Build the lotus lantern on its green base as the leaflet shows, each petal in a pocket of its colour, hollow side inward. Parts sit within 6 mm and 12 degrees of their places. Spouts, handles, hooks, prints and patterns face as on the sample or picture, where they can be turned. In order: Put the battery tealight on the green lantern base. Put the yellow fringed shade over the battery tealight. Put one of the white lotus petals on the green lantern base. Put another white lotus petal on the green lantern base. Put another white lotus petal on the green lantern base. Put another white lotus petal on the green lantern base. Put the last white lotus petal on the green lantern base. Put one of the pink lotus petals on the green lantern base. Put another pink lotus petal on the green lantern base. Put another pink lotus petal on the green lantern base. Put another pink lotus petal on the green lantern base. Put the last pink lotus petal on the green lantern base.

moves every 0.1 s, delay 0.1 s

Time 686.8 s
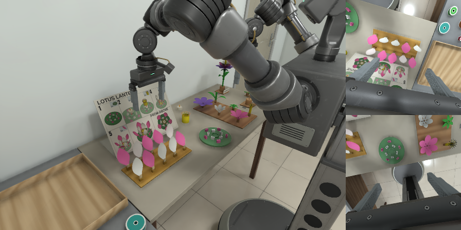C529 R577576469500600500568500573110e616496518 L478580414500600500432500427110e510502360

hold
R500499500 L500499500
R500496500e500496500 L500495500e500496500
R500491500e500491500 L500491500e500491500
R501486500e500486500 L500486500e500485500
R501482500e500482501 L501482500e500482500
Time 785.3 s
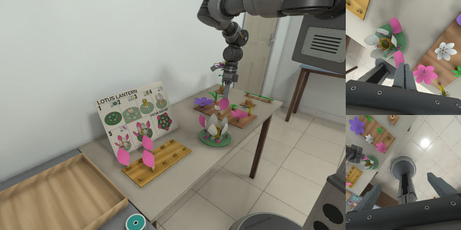C529 R647505484500600500599500515110e709428497 L568613493491598483545519587001e539509470

L497537495500506500500
L497529495
L498521496
L499513498
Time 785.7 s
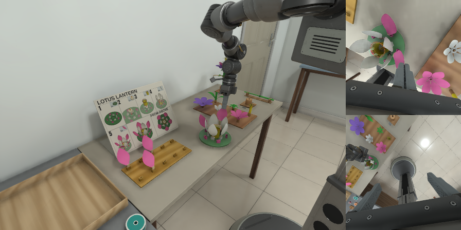C529 R647505483500600500599500515110e709428497 L567626491490598483550520585001e542518469

L500506499
hold
hold
L500500500
L500502500500501500500
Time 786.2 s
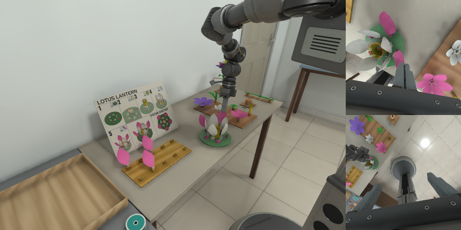C529 R647505483500600500599500515110e709428497 L567627491490598483550519585001e542519469

L500504500499501501500
L500506500
L500506500
L500505500
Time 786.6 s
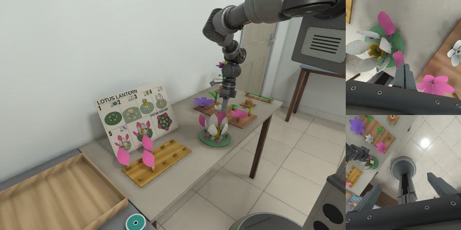C529 R647505484500600500599500515110e709428497 L567629491489598482550521584001e544521469

L500505500
L500505500
L500506499
L499499499
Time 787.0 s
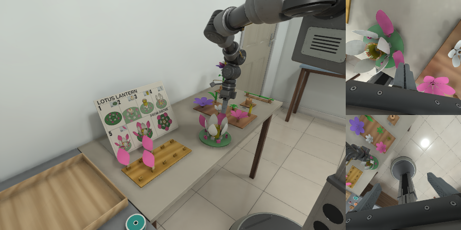C529 R647505483500600500599500515110e709428497 L567630491489598482550521584001e545522469

hold
hold
L500500500
hold
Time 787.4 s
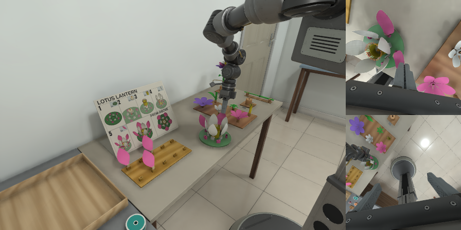C529 R647505483500600500599500515110e709428497 L567630491490598482550521584001e544521469

hold
hold
L500501499
L501501498
L501503498
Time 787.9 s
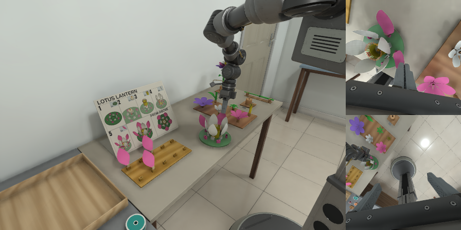C529 R647505483500600500599500515110e709428497 L567630491489598482550521584001e544521469

L500504499
L500505500
L500504500
L500504500
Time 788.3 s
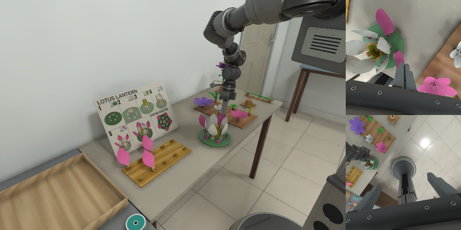C529 R647505483500600500599500515110e709428497 L567632490489598482550521584001e545523469

L500504500
hold
hold
hold
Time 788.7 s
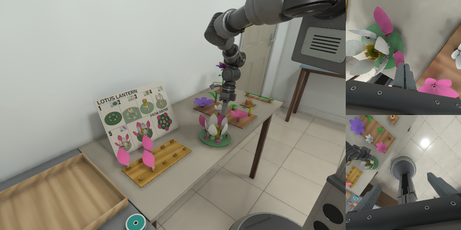C529 R647505483500600500599500515110e709428497 L567633490489598482550521584001e546524469

L500500500501500500525
hold
hold
hold
hold
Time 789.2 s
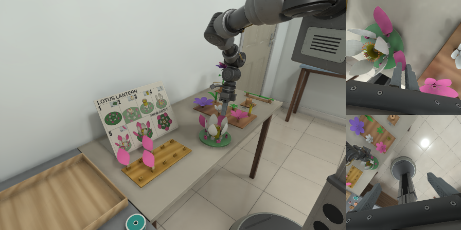C529 R647505483500600500599500515110e709428497 L567633490489598483550520584024e545523469

hold
L500496500
L501487502
L498477502500499500500
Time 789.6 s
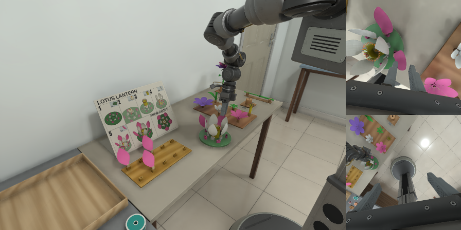C529 R647505483500600500599500515110e709428497 L567631491489598483550520584026e544522469

L487472497500495499500
L471473490501490499500
L457481482502485499500
L449489477502482500500
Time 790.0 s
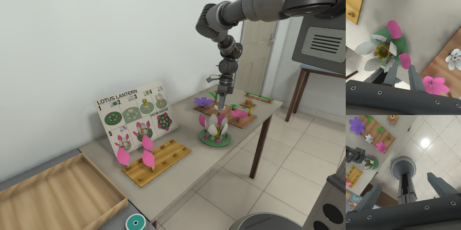C529 R648505484500600500599500515110e709428497 L558621488492598484540518590026e530515465

L446496475501480500500e448491469
L445498474501480499500
L447499474501480499500
L446500474501480499500
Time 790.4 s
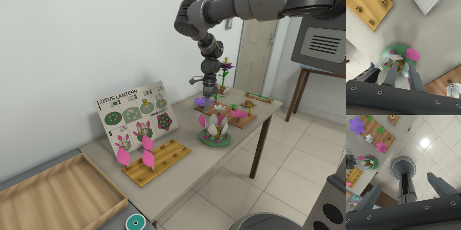C529 R647505483500600500599500515110e709428497 L536620477497599484514516598026e509512451

L447501475500480500500
L446500474500480500500
L447500475500480499500e471494462
L447500475500480499500
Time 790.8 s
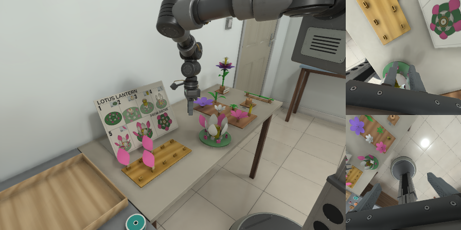C529 R647505483500600500599500515110e709428497 L515620467503599485486516598026e496511435

L446500475500480499500
L446500474499480500500
L446500474499479500500
L447501475499480499500
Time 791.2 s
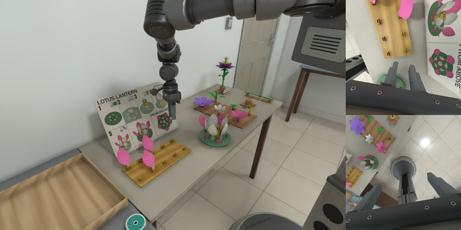C529 R647505483500600500599500515110e709428497 L493620457508599485459517590026e488510422

L447503474499480499500
L449505474498481499500
L454508476498482500500e500507493
L463512480498485500500
